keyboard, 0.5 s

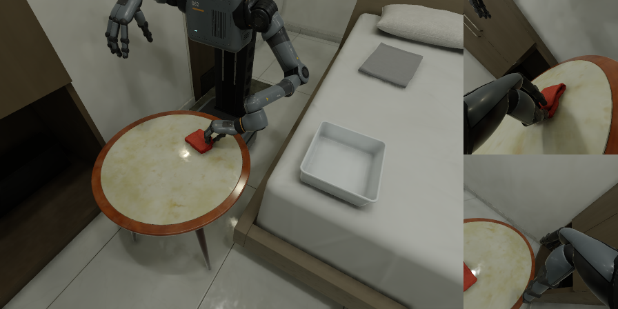R -287 333 716, 0 100 0, -49 0 -87, 96, tips 17 -13 122, 29 106 124, 6 107 125, -18 107 121. L -61 702 678, -44 90 2, 90 44 -2, 6, tips 17 -34 124, 24 -57 125, 6 -56 125, -14 -60 121. Camera 1285, 3 77 64, 100 -3 0

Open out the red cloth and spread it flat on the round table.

L> a22 r45 w14 q5 l2 x6 thumb 0 -8 -1 index -1 6 -1 middle 0 7 -1 ring 1 8 0
